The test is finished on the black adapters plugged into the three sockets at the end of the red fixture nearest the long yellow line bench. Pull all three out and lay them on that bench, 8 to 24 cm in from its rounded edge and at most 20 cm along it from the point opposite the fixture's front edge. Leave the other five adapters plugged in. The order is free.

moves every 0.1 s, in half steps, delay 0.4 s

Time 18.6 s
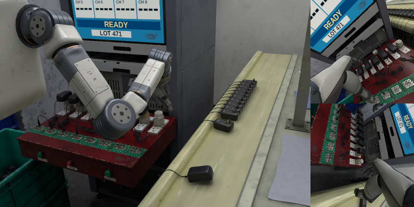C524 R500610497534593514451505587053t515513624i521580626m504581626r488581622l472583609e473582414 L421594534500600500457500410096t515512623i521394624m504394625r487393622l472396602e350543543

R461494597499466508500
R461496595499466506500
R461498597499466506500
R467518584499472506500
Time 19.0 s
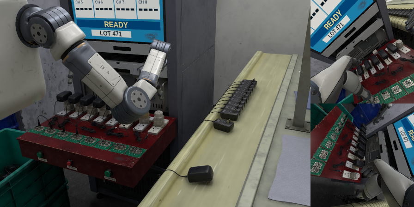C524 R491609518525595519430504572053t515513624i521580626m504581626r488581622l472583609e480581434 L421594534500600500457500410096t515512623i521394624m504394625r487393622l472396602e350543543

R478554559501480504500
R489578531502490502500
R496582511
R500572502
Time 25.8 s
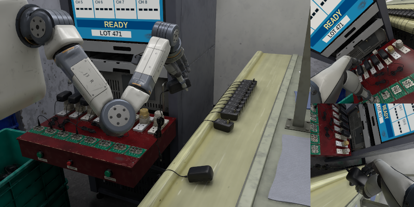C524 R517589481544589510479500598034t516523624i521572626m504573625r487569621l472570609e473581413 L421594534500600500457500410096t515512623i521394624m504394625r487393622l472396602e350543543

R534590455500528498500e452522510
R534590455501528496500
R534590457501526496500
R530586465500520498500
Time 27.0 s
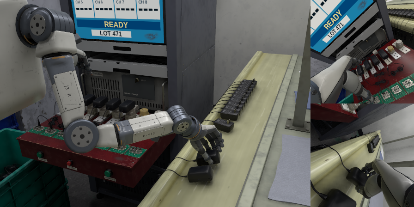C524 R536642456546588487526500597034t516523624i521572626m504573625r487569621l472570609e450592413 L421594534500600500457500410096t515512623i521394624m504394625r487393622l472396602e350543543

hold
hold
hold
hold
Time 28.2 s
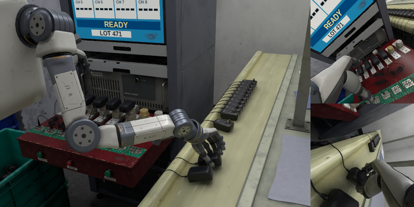C524 R537644456547587488526500597035t515523624i521572626m504573625r487570621l472570609e450592414 L421594534500600500457500410096t515512623i521394624m504394625r487393622l472396602e350543543

R500488500i500507500m500508500r500509500
R500470502t500495500i500504500m500502500r500506500l500508500e498500500
R500444502500498500500e501498494
R498420502500496500500i500499500e506492487
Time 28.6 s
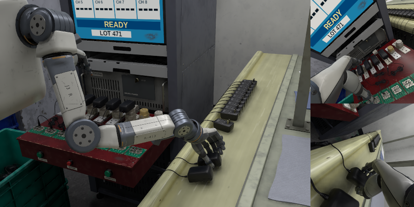C524 R537644456547588488526500597042t515519624i521576626m504576625r487574622l472573610e450592414 L421594534500600500457500410096t515512623i521394624m504394625r487393622l472396602e350543543

R493406507500494500500e513488482
R485404518500490502500e521488483
R469418541497482504500e524490490
R453442563497474506500e522492500
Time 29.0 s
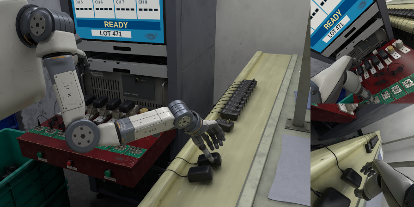C524 R537635456547587488525500597054t515512624i521581626m504581625r487581622l472583610e450592413 L421594534500600500457500410096t515512623i521394624m504394625r487393622l472396602e350543543

R442466577497468506500e519496507
R439486583497466506500e518500513
R437496584497466508500e521502520
R436496586497466508500e524502526
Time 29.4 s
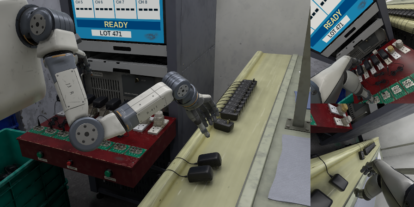C524 R532616462547588492514501599053t515513624i521581626m504580625r487581622l472583610e454590410 L421594534500600500457500410096t515512623i521394624m504394625r487393622l472396602e350543543

R437496584499466508500e525502531
R437494584499466508500e526502537
R437494584497466506500
R439496583497466506500
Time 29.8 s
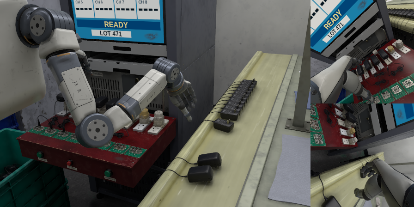C524 R518612481544590501489504599053t515513624i521581626m504580625r487581622l472583610e458589413 L421594534500600500457500410096t515512623i521394624m504394625r487393622l472396602e350543543

R439496585499466508500
R439494585499466508500e523500567
R439494585497466508500e518498574
R438496587497466508500e513494579
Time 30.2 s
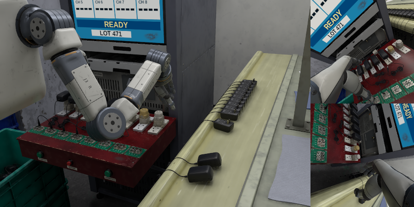C524 R503611500538592510464505593053t515513624i521581626m504580625r487581622l472583610e464589421 L421594534500600500457500410096t515512623i521394624m504394625r487393622l472396602e350543543

R438496587499466508500e508490581
R438494587499466508500e504488584
R441494585499468506500
R440494587499468506500
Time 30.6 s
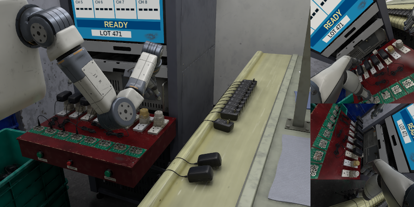C524 R489610519530594516441505580053t515513624i521581626m504580625r487581622l472583610e469589435 L421594534500600500457500410096t515512623i521394624m504394625r487393622l472396602e350543543

R440496587499466508500
R443502582499468508500
R454534565499476506500
R468568547499482504500e488484536
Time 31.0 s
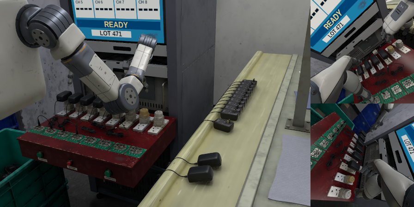C524 R475609538521596521422503563053t515513624i521581626m504580625r487581622l472583610e470586454 L421594534500600500457500409096t515512623i521394624m504394625r487393622l472396602e350543543

R486582522e492498511
R499578506
R500570498
R502560498t500505501i500495500m500495500r500495500l500497500
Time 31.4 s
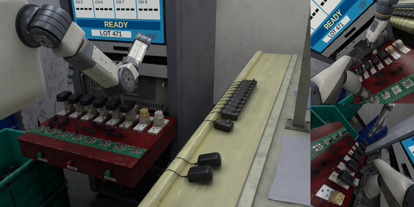C524 R462613553512597522410500544053t515513624i521581626m504580625r487581622l472583610e467579471 L421594534500600500457500410096t515512623i521394624m504394625r487393622l472396602e350543543

R502548500
R500534500t500505500i500495500m500495500r500495500l500497500
R500516500t500505500i500494500m500495500r500495500l500497500
Rt500505500i500494500m500495500r500495500l501497500
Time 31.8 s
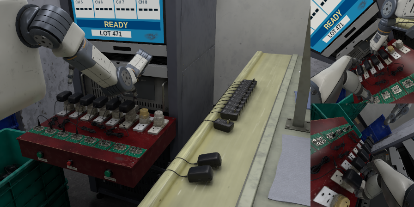C524 R461629555511597523409500542053t515513624i521581626m504580625r487581622l472583610e465579473 L421594534500600500457500410096t515512623i521394624m504394625r487393622l472396602e350543543

Ri500494500m500499500r500495500l501497500
Rt499505500i500499500r500495500l500497500
Rt500515497i499491498m500495499r500495500l500491500
Rt502530490i499482495m500490497r501496499
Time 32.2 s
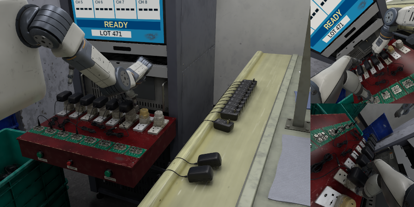C524 R461635555511597523409500542040t516519625i521574626m504574626r487574622l472579610e464580474 L421594534500600500457500410096t515512623i521394624m504394625r487393622l472396602e350543543

Rt504541483i499475492m500486496r501493498
Rt504539483r501493498
Rt504540483i499474492m500485495l500498500
R500496500
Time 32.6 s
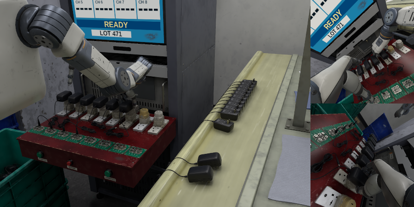C524 R461635555511597523409500542036t515522625i521573626m504574626r487570622l472572610e464580474 L421594534500600500457500410096t515512623i521394624m504394625r487393622l472396602e350543543

R500492500
R500486500
R500478500
R500472500502500500500
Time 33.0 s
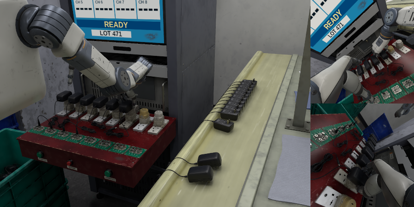C524 R461635555511597523409500542034t515524624i520573626m504573625r487569622l472568610e464580474 L421594534500600500457500410096t515512623i521394624m504394625r487393622l472396602e350543543

R500464500
R500458500
R500462500
R498476502m501487496
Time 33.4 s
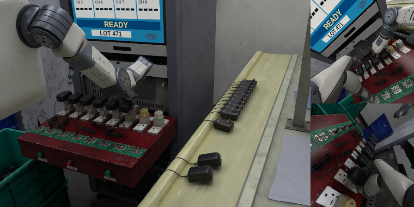C524 R461634555511597522409500542034t516524624i520573626m504573625r487569622l472567610e464580473 L421594534500600500457499410096t515512623i521394624m504394625r487393622l472396602e350543543

R498478502
R500486500
hold
hold
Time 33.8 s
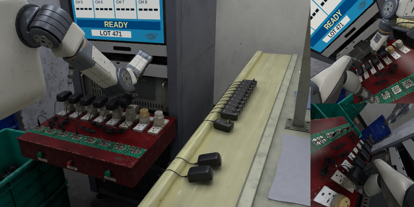C524 R462627555511597524409500542034t517523624i520573626m503572625r487568621l472567610e465580473 L421594534500600500457500410096t515512623i521394624m504394625r487393622l472396602e350543543

hold
R498486498
R499470494
R498448487500502500500
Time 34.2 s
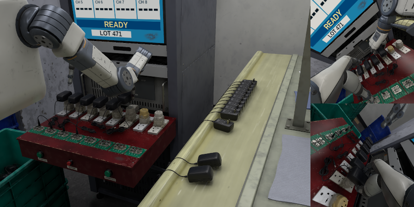C524 R462625555511597524409500542034t517523624i520573626m504572625r487568621l472567610e466579473 L421594534500600500457500410096t515512623i521394624m504394625r487393622l472396602e350543543

R497426483500504500500t501540482r501495499
R497408479
R498398477500504500500
R500394476500506500500
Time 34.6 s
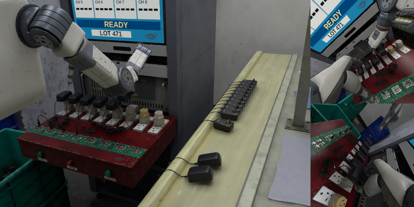C524 R462620554511597524409500542034t517523624i520573626m504572625r487568621l472567610e467579472 L421594534500600500457500410096t515512623i521394624m504394625r487393622l472396602e350543543

R503396472500506498500
R514400464502510498500
R526410456502514498500
R544424443503520496500e549476466
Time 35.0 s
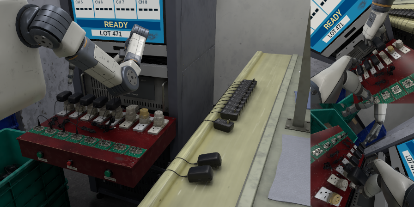C524 R461600550512596524411500545034t517524624i520573626m504572625r487568622l472567610e470578470 L421594534500600500457500410096t515512623i521394624m504394625r487393622l472396602e350543543

R556444437503524494500e561474440
R566466432503528494500e551482428
R573482431505528495500
R577492430505530495500
